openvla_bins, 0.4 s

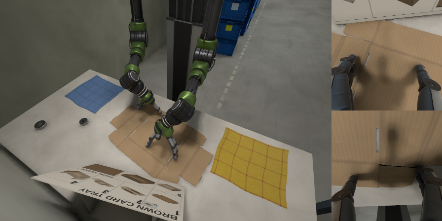R -90 -3 900, 10 55 83, -89 -33 32, 126, tips 0 -75 146, 12 74 146, -12 74 147. L -21 188 725, -11 92 38, -91 -24 33, 126, tips 0 75 146, 12 -74 146, -12 -74 147. Base. Camera 693, -2 -66 -76

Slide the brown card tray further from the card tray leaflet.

127 129 127 128 128 128 237 128 128 128 128 127 129 128 128 128 128 128 127 128 128 127 236 128 128 127 128 128 128 128 128 128 128 128 128
